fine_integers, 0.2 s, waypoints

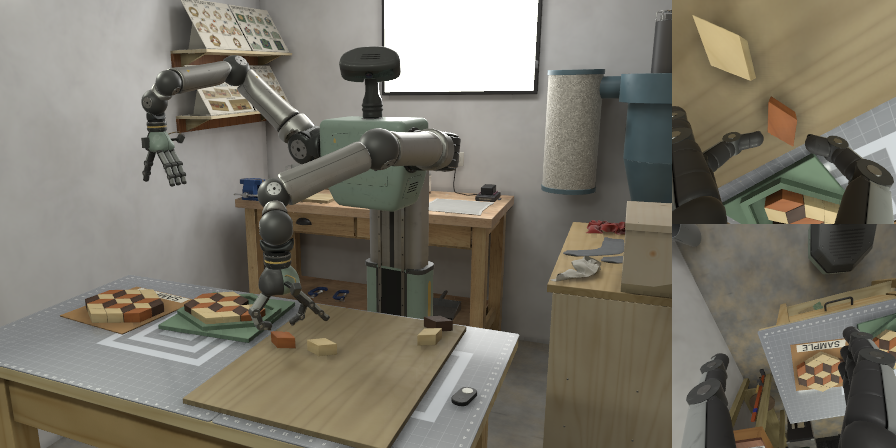R 445 -534 1273, 0 0 -100, 0 100 0, 126, tips 0 -75 145, 23 74 147, 0 74 147, -23 74 147. L 690 137 1017, 0 0 -100, 88 -48 0, 43, tips 0 31 129, 23 -103 129, 0 -29 131, -23 -102 129. Base. Camera 1684 994 1570, -80 -56 -23, -57 82 -2
44532,-53375,127283,-4,-31398,-33,12610,0,-7531,14509,2303,7364,14674,0,7364,14674,-2303,7364,14674,69032,13724,101704,-27005,-16012,-11,4267,0,3136,12889,2303,-10257,12923,0,-2901,13110,-2303,-10227,12915,0,0,0

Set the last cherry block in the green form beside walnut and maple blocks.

44530,-53378,127283,-8,-31406,-15,12610,0,-7528,14510,2303,7360,14675,0,7360,14675,-2303,7361,14675,68826,13744,101125,-27004,-16015,-13,4267,0,3125,12895,2303,-10266,12950,0,-2912,13101,-2303,-10256,12889,-3,8,-3
